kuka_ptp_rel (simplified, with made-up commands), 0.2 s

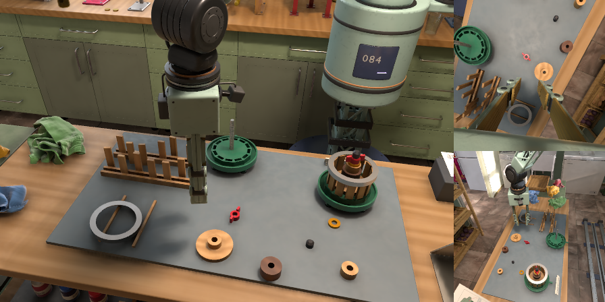R joints 29 56 83 -1 42 48, 815 -440 150, -2 0 -100, 97 24 -2, 50. Torso joints 149. Camera 1368 -293 687, -77 -12 -62, -17 99 1

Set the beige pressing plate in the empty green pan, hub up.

PTP_REL {A1 -2.34, A2 2.24, A3 -3.31, A4 0.09, A5 1.12, A6 8.72}
